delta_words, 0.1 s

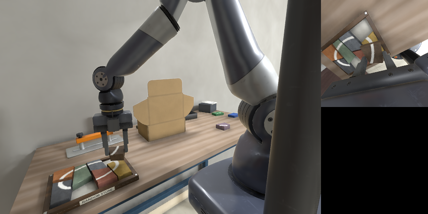R -154 226 432, -2 100 0, 96 2 29, 48. Base. Camera 322, -1 21 98, 100 5 0

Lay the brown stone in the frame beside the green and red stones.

R left 12 near 11 cw 10 close 10
